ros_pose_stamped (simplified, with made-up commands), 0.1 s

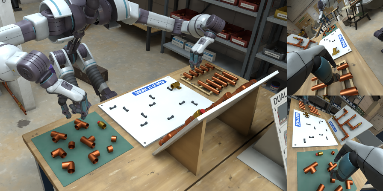R 701 -426 930, 0 0 -100, 71 70 0, 21, tips 22 29 153, 23 86 155, 8 55 93. L 667 351 883, 5 -4 -100, -15 99 -4, 14, tips 21 -34 153, 23 -82 155, 9 -54 93. Base. Camera 1481 -783 1607, -61 55 -57, 65 76 4
right_pose: {position: {x: 0.7013, y: -0.4260, z: 0.9303}, orientation: {x: 0.386, y: 0.922, z: 0.001, w: 0.001}}
right_gripper: {position: 0.0206}
right_thumb: {thumb_x: 0.0218, thumb_y: 0.0294, thumb_z: 0.1533}
right_index: {index_x: 0.0228, index_y: 0.0862, index_z: 0.1547}
right_middle: {middle_x: 0.0085, middle_y: 0.0546, middle_z: 0.0928}
left_pose: {position: {x: 0.6673, y: 0.3509, z: 0.8828}, orientation: {x: -0.074, y: 0.997, z: -0.020, w: 0.023}}
left_gripper: {position: 0.0138}
left_thumb: {thumb_x: 0.0215, thumb_y: -0.0339, thumb_z: 0.1532}
left_index: {index_x: 0.0229, index_y: -0.0820, index_z: 0.1549}
left_middle: {middle_x: 0.0087, middle_y: -0.0543, middle_z: 0.0935}
base: {forward: 0.0000, left: 0.0000, turn_left: 0.000}

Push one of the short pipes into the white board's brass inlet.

right_pose: {position: {x: 0.7008, y: -0.4252, z: 0.9301}, orientation: {x: 0.387, y: 0.922, z: 0.000, w: 0.001}}
right_gripper: {position: 0.0208}
right_thumb: {thumb_x: 0.0216, thumb_y: 0.0295, thumb_z: 0.1533}
right_index: {index_x: 0.0224, index_y: 0.0865, index_z: 0.1549}
right_middle: {middle_x: 0.0084, middle_y: 0.0546, middle_z: 0.0923}
left_pose: {position: {x: 0.6638, y: 0.3363, z: 0.8764}, orientation: {x: -0.037, y: 0.999, z: -0.002, w: 0.002}}
left_thumb: {thumb_x: 0.0214, thumb_y: -0.0334, thumb_z: 0.1534}
left_index: {index_x: 0.0227, index_y: -0.0821, index_z: 0.1549}
left_middle: {middle_x: 0.0086, middle_y: -0.0535, middle_z: 0.0930}
base: {forward: -0.0001, left: 0.0001, turn_left: 0.000}
